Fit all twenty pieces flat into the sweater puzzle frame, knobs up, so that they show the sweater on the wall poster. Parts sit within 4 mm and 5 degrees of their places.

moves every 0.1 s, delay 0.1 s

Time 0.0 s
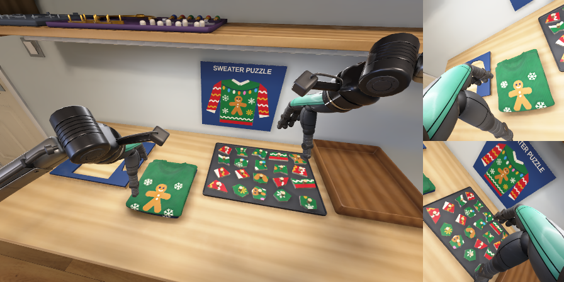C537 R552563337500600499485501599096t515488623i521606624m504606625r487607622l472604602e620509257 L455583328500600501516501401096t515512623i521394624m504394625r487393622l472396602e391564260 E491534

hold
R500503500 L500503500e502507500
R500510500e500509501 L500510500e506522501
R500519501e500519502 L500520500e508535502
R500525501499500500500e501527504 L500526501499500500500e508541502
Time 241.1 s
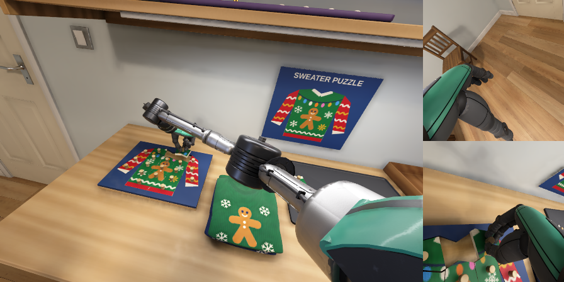C533 R481606395502600500574499567006t515536624i524557625m507556625r490541562l478540556e527557323 L358580205500600500585500448096t515512623i521394624m504394625r487393622l472396602e426588152 E466527

R501500500501499500500
R502501498503496500500
R503504497504495500500
R503506497503496500500
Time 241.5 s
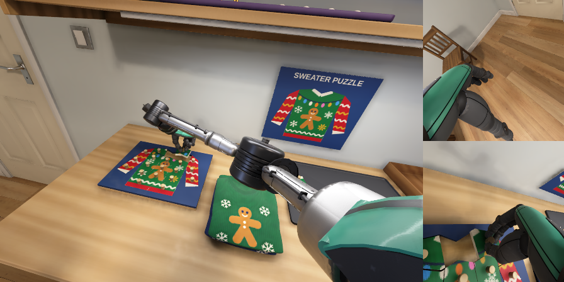C533 R482607395502600503572497569006t515536624i524557625m507556625r490541562l478540556e530558323 L358580205500600500585500448096t515512623i521394624m504394625r487393622l472396602e426588152 E466527

R501507498502497500500
R500507499
R499506500
R500505500
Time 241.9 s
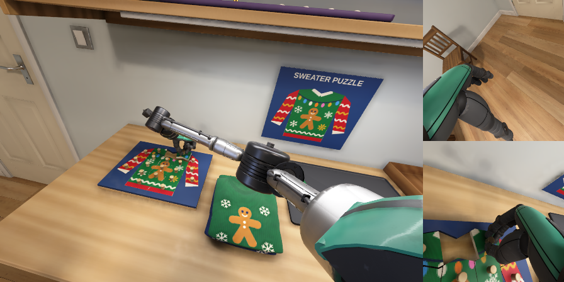C533 R482609394502600506569495572006t515536624i524557625m507556625r490541562l478540556e533561323 L358580205500600500585500448096t515512623i521394624m504394625r487393622l472396602e426588152 E466527

R500505500
R500504500
R500504499
R501504500
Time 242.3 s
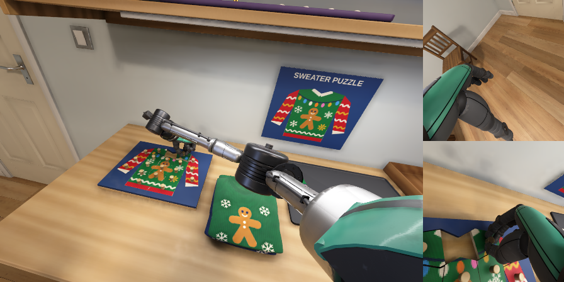C533 R482612394501600506570495572006t515536624i524557625m507556625r490541562l478540556e533561323 L358580205500600500585500448096t515512623i521394624m504394625r487393622l472396602e426588152 E466527

R501503500e501498500
R501502500
R501501500
hold
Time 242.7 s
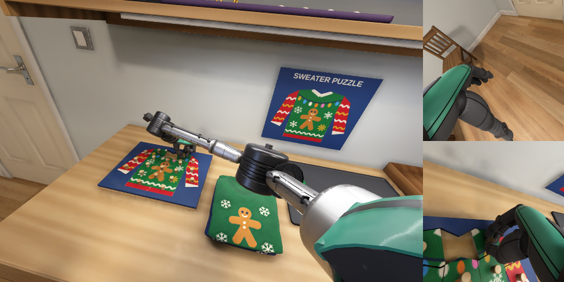C533 R482613394501600506569495572006t515536624i524557625m507556625r490541562l478540556e533562323 L358580205500600500585500448096t515512623i521394624m504394625r487393622l472396602e426588152 E466527

hold
Rt500502500i500498500
Rt500501500i500499500
Rt500499500i500501500m500501500
Rt500498500i500502500m500502500
Rt500498500i500502500m500503500
Rt500497500i500503500m500503500
Rt500493500i500506500m500507500r500500501
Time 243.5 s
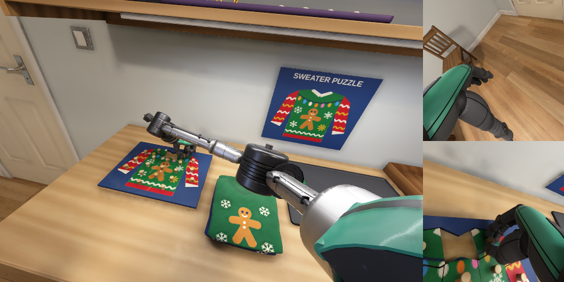C533 R482613394501600506570495572009t515535624i524559626m507557625r490541562l478540556e533562323 L358580205500600500585500448096t515512623i521394624m504394625r487393622l472396602e426588152 E466527

Rt500492500m500507500r500500502l500500502
Rt500492500r500499503l501499503
Rt500494501r500500502
R500498500t500495501r500500502l500500501
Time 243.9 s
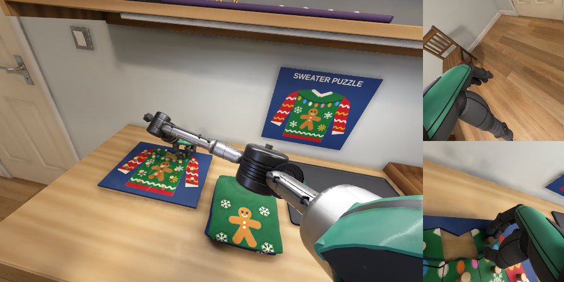C533 R482613394501600506570495572023t515527624i524564626m507565625r490541564l479540558e533562323 L358580205500600500585500448096t515512623i521394624m504394625r487393622l472396602e426588152 E466527

R500488500r500500501l500500501
R503477499t500501500
R516467497500497500500t500504500
R532464495499494500500
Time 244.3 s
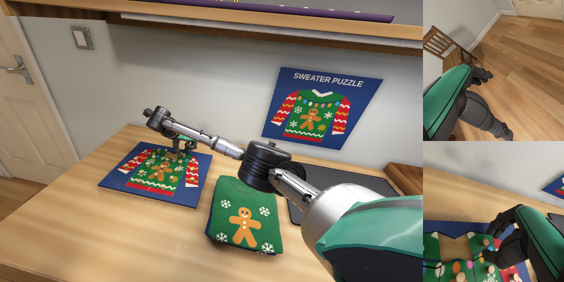C533 R483607394501600506569495572026t515524625i524565626m507565625r490541566l479539559e534560324 L358580205500600500585500448096t515512623i521394624m504394625r487393622l472396602e427588152 E466527

R549470492499492500500t500503500e562493505
R561480490499490500500e574492498
R568489488498488499500
R569493488498487499500
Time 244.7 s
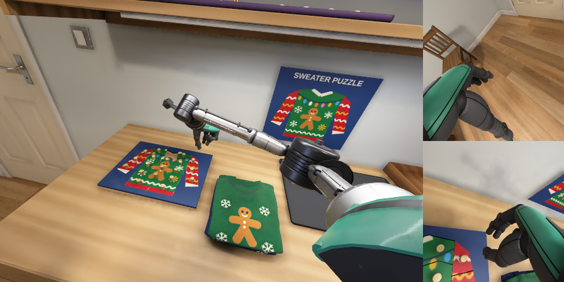C533 R505595390501600506559495581022t515528625i524565626m507565625r490541566l479539559e559557325 L358580205500600500585500448096t515512623i521394624m504394625r487393622l472396602e426588152 E466527

R569497487498487499500
R569499487498487500500
R569500487498488500500
R569500487499488500500
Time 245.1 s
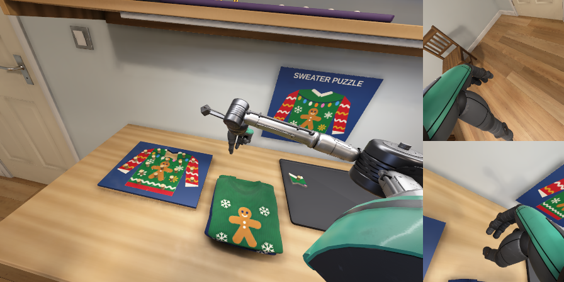C533 R534595384501600503543497590022t515528625i524565626m507565625r490541566l479539559e590549314 L358580205500600500585500448096t515512623i521394624m504394625r487393622l472396602e426588152 E466527

R568499488499488500500
R568500487498488500500e533448451
R568501488498488500500e523455452
R568503488499488500500e515462456
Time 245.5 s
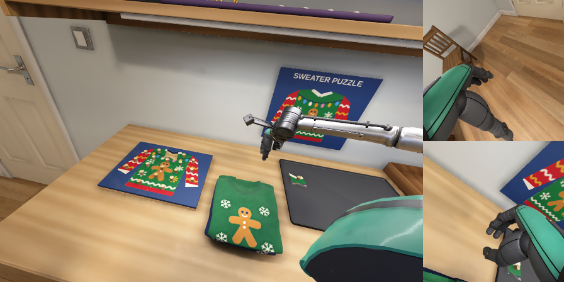C533 R563595379501600502526498597022t515528625i524565626m507565625r490541566l479539559e610528294 L358580205500600500585500448096t515512623i521394624m504394625r487393622l472396602e426588152 E466527

R565508488499488500500
R561511489499489501500
R550517492499491500500
R537520495500493500500
